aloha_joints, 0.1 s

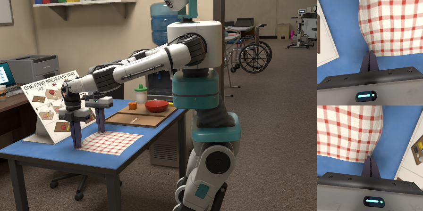R joints 69 19 -86 76 72 -82 -19, 503 -83 773, -1 0 -100, 97 -24 -1, 2. L joints 74 17 -92 63 79 -77 -57, 554 114 773, 0 0 -100, -97 24 0, 2. Torso joints 360. Base. Camera -1 1502 1331, 13 -96 -26, -99 -12 -4
[1.297, 0.302, -1.609, 1.099, 1.385, -1.345, -0.989, 0.02, 1.205, 0.336, -1.506, 1.330, 1.255, -1.436, -0.325, 0.02, 0.360, 0.000, 0.000, 0.000]

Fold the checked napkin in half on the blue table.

[1.298, 0.307, -1.607, 1.104, 1.387, -1.348, -0.989, 0.04, 1.204, 0.339, -1.507, 1.333, 1.251, -1.435, -0.323, 0.01, 0.360, 0.000, 0.000, 0.000]
